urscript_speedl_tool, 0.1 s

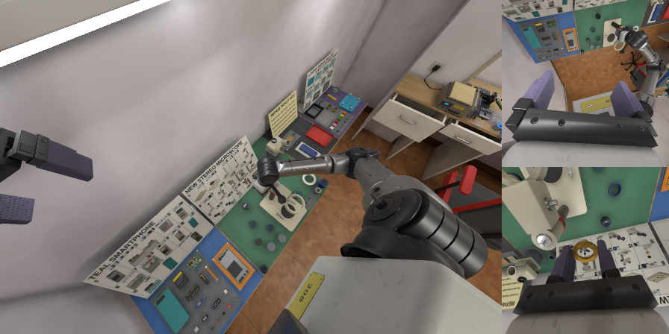R 59 710 254, -1 100 -4, -70 -3 -72, 39. L -277 218 78, 27 96 5, 82 -26 50, 94. Base. Camera 971, 0 89 46, 100 0 0

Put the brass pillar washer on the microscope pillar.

speedl(in_tool([0.039, -0.177, -0.011, 0.11, -0.11, 0.53]), a=5) # right
rq_move(185) # right
speedl(in_tool([0.000, 0.000, 0.000, 0.00, 0.00, 0.00]), a=5) # left
rq_move(0) # left
set_base([0.000, 0.000, 0.00])
